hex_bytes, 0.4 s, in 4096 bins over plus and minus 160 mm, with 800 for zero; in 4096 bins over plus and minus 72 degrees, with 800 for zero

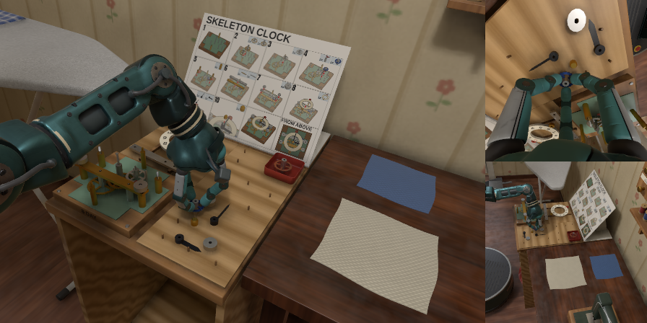R -48 460 511, 0 100 0, -100 0 -4, 17, tips 0 -17 152, 15 8 153, -15 8 153. Base. Camera 1263, 5 58 81, 100 -9 0

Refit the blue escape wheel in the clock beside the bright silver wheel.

800800800800800800FFF8008418007C47E18028397E3802800800800
